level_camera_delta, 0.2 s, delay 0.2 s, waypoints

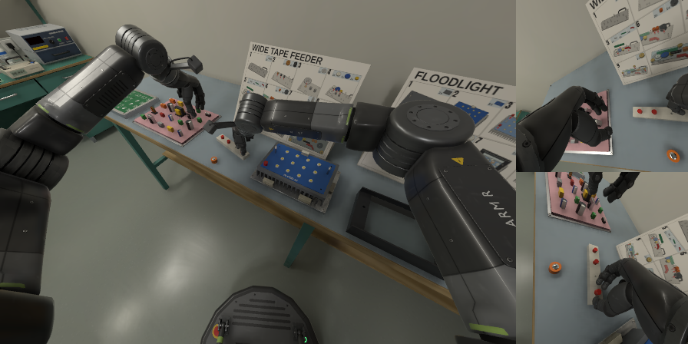R -62 418 451, 0 100 0, -31 0 95, 22, tips 15 27 124, 23 66 125, 6 64 125, -10 40 66, -21 39 59. L -208 309 526, -1 100 1, -19 1 -98, 31, tips 15 -24 124, 23 -70 126, 6 -70 125, -10 -40 66, -21 -39 59. Base. Head 4 42. Camera 451, -1 77 64, 100 1 0

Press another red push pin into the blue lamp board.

R500504500500500500482t500508500i500489500m500489500r500500500l500500499 L500500500t500500500i500500500m500501500r500501499l500500500 B500500500
